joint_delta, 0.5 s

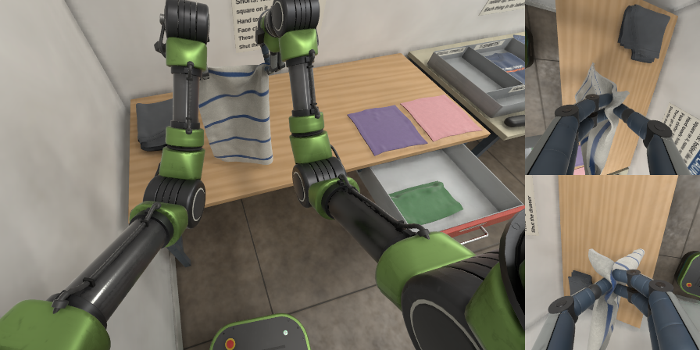R joints -6 49 94 6 -84 169, 767 -149 1279, 34 0 -94, -90 -30 -33, 0, tips 0 -9 143, 12 8 144, -12 8 144. L joints -19 52 88 -22 -82 -161, 767 50 1280, 34 0 -94, 93 15 34, 0, tips 0 7 145, 12 -8 146, -12 -9 146. Torso joints 694. Base. Head -10 55. Camera 108 -13 1689, 56 -10 -82, -17 -99 0

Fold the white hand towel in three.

R500493500500507499500t500517491i500488495m500487494 L500494499500507503500t500477486i500519491m500519491 T523 B500500500 E500501
